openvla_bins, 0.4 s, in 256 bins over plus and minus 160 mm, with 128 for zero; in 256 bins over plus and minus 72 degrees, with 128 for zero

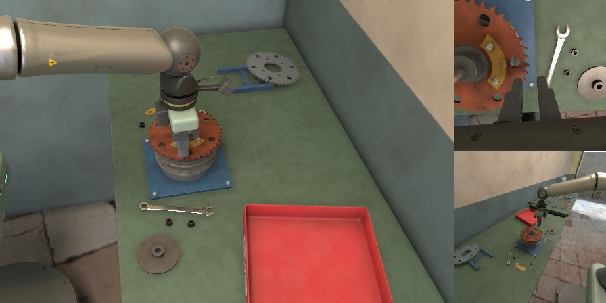R -91 -10 873, -4 69 72, 26 71 -66, 16. Camera 777, 4 -69 -73

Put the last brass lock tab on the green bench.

134 117 152 128 131 131 37
